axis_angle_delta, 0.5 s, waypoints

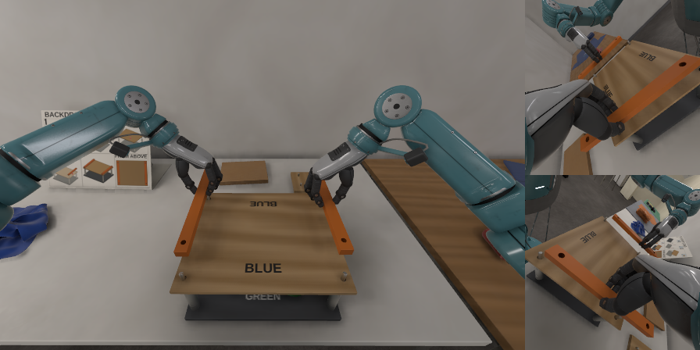R 523 -149 196, 0 -9 -100, 0 100 -9, 19, tips 15 28 124, 21 61 126, 4 62 125. L 566 149 192, -3 -1 -100, 1 100 -1, 19, tips 15 -30 124, 21 -63 125, 4 -64 125. Base. Head 0 36. Camera 185 0 508, 81 0 -58, 0 -100 0

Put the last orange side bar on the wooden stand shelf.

right position: -4.0 0.0 -1.8; rotation: 0.57 0.82 -0.04 1.3; gripper: 0.5; thumb: 0.2 1.9 -0.6; index: -0.1 -1.3 -0.4; middle: 0.0 -0.6 -0.2
left position: -4.0 0.0 -1.8; rotation: -0.32 0.94 -0.13 2.6; gripper: 0.4; thumb: 0.1 -1.8 -0.6; index: 0.0 1.2 -0.4; middle: 0.0 0.8 -0.3
base: 0.0 0.1 0.0
head: 0.5 0.2
